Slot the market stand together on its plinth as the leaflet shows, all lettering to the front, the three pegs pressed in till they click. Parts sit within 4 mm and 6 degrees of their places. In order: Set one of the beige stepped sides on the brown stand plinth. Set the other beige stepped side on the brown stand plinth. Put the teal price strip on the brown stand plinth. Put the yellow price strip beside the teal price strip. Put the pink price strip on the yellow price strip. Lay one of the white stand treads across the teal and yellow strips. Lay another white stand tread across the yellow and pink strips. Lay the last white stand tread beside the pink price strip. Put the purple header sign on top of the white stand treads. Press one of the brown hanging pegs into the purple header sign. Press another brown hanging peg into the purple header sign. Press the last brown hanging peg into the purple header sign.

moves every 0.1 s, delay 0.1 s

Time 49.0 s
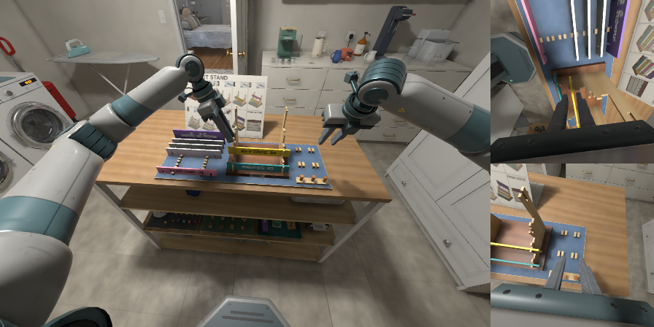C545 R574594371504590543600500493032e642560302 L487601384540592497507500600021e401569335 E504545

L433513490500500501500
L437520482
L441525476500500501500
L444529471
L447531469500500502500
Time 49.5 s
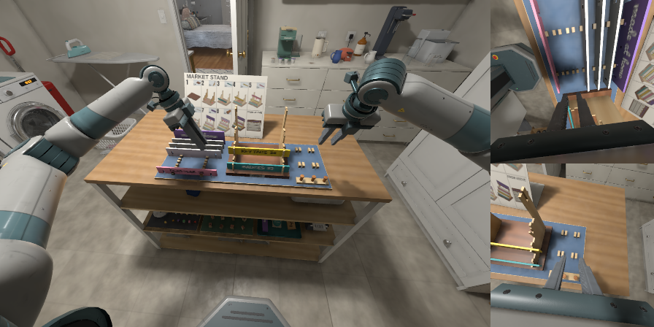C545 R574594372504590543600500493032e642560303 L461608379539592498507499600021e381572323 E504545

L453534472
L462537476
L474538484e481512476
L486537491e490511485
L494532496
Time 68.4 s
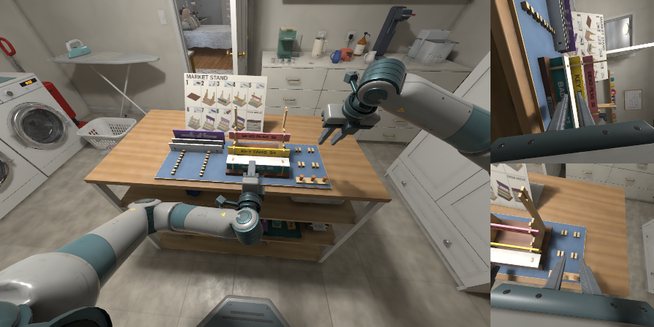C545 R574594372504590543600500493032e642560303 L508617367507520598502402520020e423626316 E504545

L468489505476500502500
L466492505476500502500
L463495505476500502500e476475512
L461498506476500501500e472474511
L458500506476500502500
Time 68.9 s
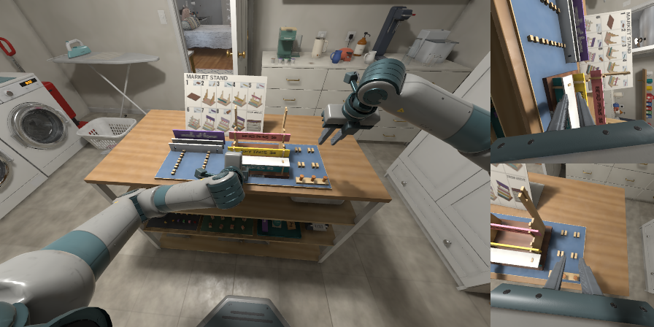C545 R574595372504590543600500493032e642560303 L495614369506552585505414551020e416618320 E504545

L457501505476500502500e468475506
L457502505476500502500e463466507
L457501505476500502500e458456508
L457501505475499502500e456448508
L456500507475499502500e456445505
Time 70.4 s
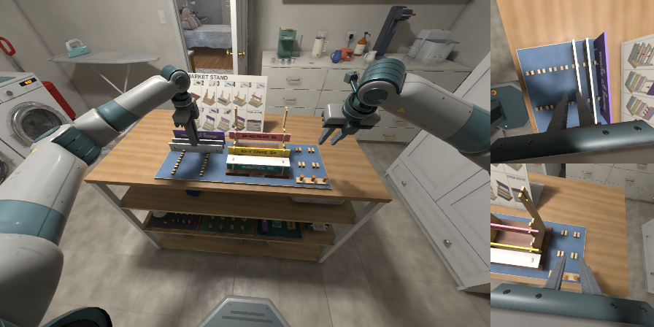C545 R574594372504590543600499493032e642560303 L447617399501600504508496600020e392569331 E504545

L492524513497500501500
L497517504
L499510500
hold
hold
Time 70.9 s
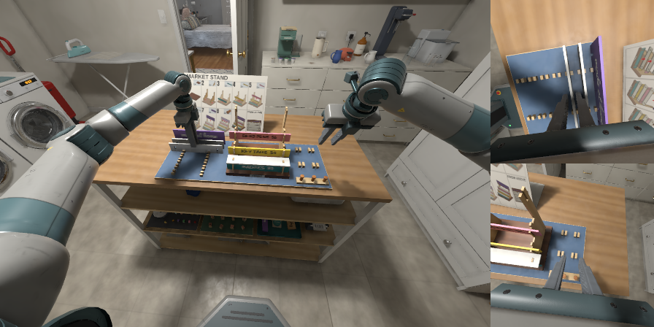C545 R574594371504590543600499493032e642560303 L444624404501600499508501600020e398570334 E504545

hold
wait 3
L501499498
hold
hold
hold
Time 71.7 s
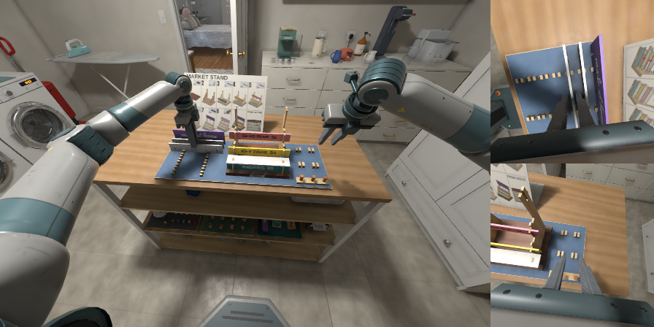C545 R574594371504590543600499493032e642560303 L445624404500600500508500600020e398571334 E504545

L500499499500500500480
hold
hold
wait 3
L500487499
L500476498
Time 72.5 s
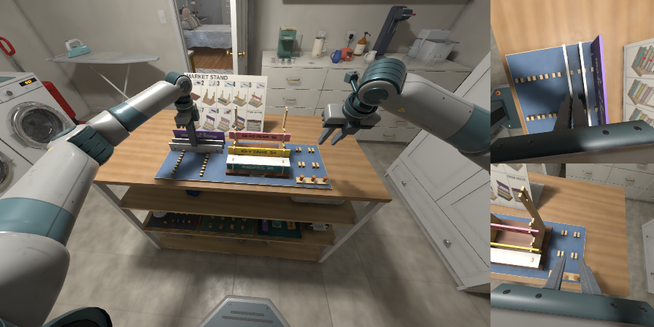C545 R574594371504590543600499493032e642560303 L445624404500600499508501600005e398571334 E504545

L502462492503500500500
L504456484507500500500e482478494
L507452472513500499500e466476485
L510454461517500498500e459481479
L515458457520500498500e460487477
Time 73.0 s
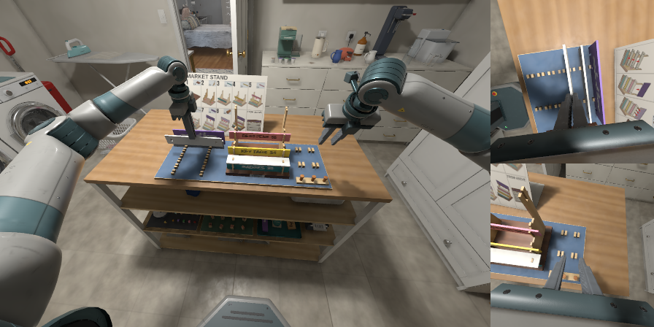C545 R574594371504590543600500493032e642560302 L446609399500600509508491599005e393564332 E504545

L520465458522500497500e470494481
L527474467523500497500
L533483476523501497500
L539493485523501498500
L542498490523500498500
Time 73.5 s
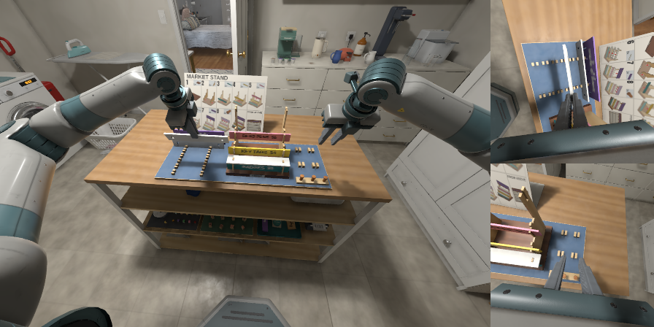C545 R574594372504590543600500493032e642560303 L456597386503591541507459591005e380562325 E504545

L544501492523500498500
L545502493524500497500
L545502493524501497500
L545502493524501497500
L545501493524501498500
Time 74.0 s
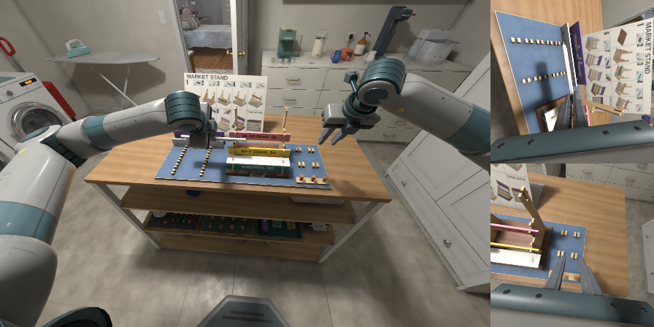C545 R574594372504590543600499493032e642560303 L474598383505573568506432573005e387568329 E504545

L544501493524500498500
L545500493524500498500
L544501493524500498500
L544502494525500498500
L543504495525500497500
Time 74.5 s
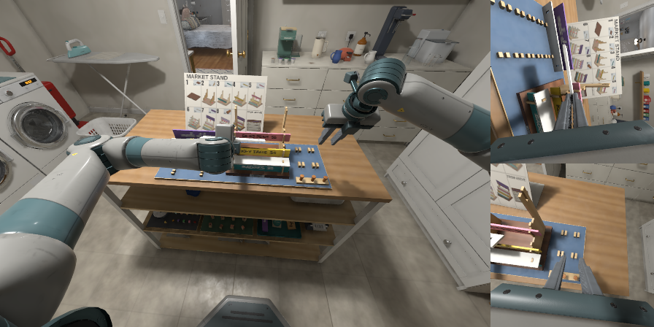C545 R574594372504590543600499493032e642560303 L492599381507546588504411546005e403579335 E504545

L542506497525500497500
L541507498524500498500
L539507498523501498500
L536507498521501498500
L528508499517501498500
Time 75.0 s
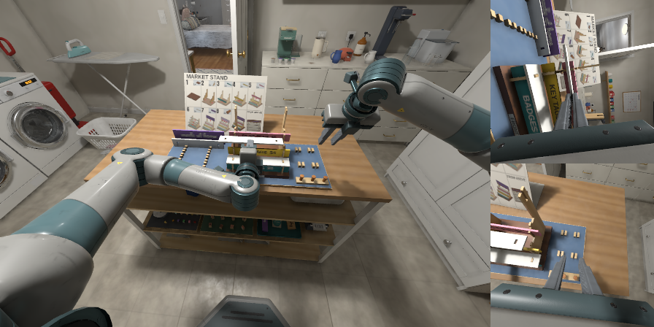C545 R574594372504590543600500493032e642560303 L509602381507514599501401514005e421591337 E504545

L519510501512500499500
L510508502
L504504501503500500500
hold
hold
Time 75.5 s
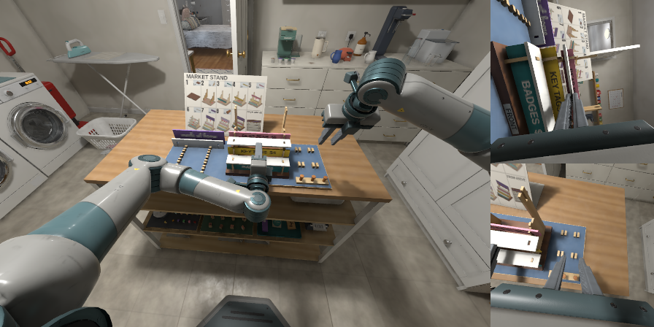C545 R574594372504590543600500493032e642560303 L516605381508500600500400500005e429597336 E504545

hold
hold
L499499499
L498499499
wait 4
L499501500
L499503500
L499505500499500500500
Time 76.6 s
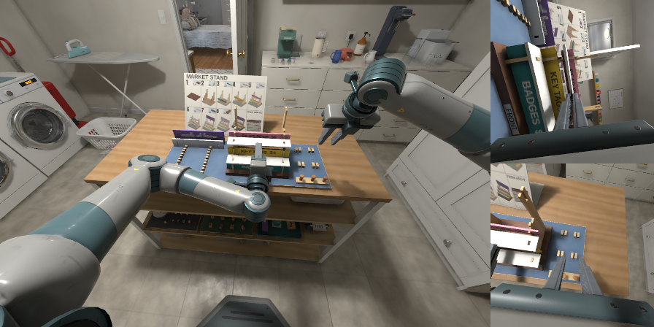C545 R574594372504590543600500493032e642560303 L516606381508501600500400501005e429597336 E504545

L499506500
L499505500
L499505500
L499505499
L499505499
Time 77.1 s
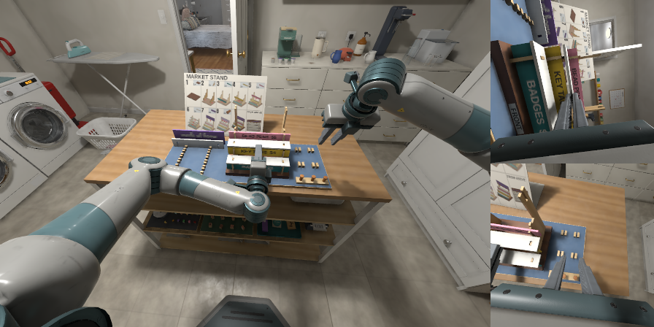C545 R574594372504590543600500493032e642560303 L516608382508502600500400502005e429598335 E504545

L499504499
hold
hold
hold
L499500499500500500515
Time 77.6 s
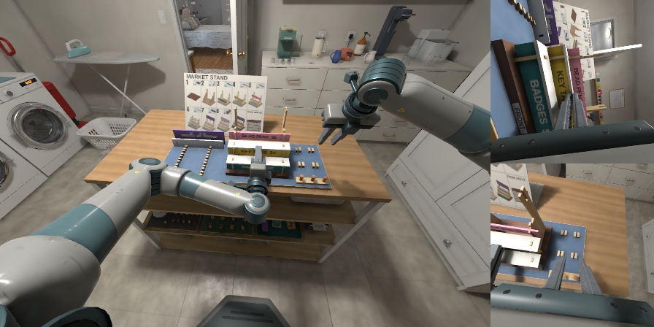C545 R574594372504590543600500493032e642560303 L516610382508501600500400501005e429599335 E504545

hold
hold
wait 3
L496497491498500500500
L493496485496500500500e494505497
L486493487490500501500e486506495
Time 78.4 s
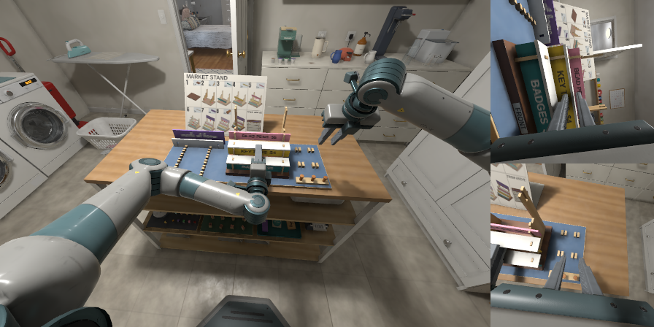C545 R574594372504590543600500493032e642560303 L516610381508502600500400502020e429599334 E504545

L480490494485500501500e479499497
L475487502480500501500
L473486505478500501500
L471487505476500502500
L469489505476500502500e470468505
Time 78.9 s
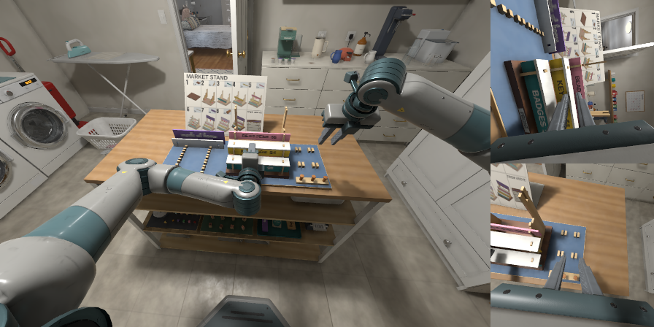C545 R574594372504590543600500493032e642560303 L508606379508523597502403523020e421597334 E504545

L466492505476500502500e467467503
L463494505476500502500e464469500
L460498505476500502500e463474496
L458501505476500502500
L457502506476500501500
